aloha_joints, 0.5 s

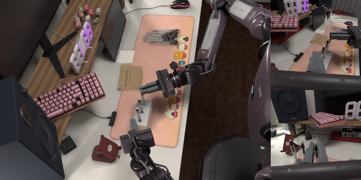R joints 73 55 -119 124 50 -34 55, 535 -69 914, 90 43 -8, 43 -90 0, 9. L joints 97 68 -115 114 -5 17 -102, 537 92 935, 41 -85 -34, -90 -43 0, 0. Torso joints 620. Base. Camera 309 517 1837, 23 -52 -82, -97 -22 -13
[1.689, 1.195, -2.006, 1.986, -0.081, 0.300, -1.787, 0.00, 1.277, 0.952, -2.080, 2.164, 0.868, -0.590, 0.967, 0.08, 0.620, 0.000, 0.000, 0.000]

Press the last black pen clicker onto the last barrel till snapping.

[1.691, 1.198, -2.006, 1.989, -0.083, 0.301, -1.787, 0.00, 1.274, 0.954, -2.082, 2.164, 0.872, -0.586, 0.964, 0.17, 0.620, 0.000, 0.000, 0.000]
